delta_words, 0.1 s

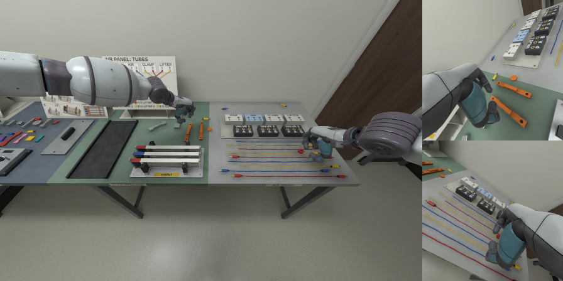R 401 463 351, 0 100 0, -1 0 100, 11, tips 24 36 133, 26 80 135, 9 54 92. L -137 510 619, 0 100 0, -58 0 -81, 14, tips 24 -34 133, 26 -82 135, 9 -55 93. Base. Head 0 48. Camera 1435, 0 74 67, 100 0 0

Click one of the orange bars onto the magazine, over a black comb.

R down 1 tipaway 0 open 1t500500500i500500500m500500500 L up 2 away 1 cw 12 open 1t500500500i500500500m500500499 B500500500 E500500
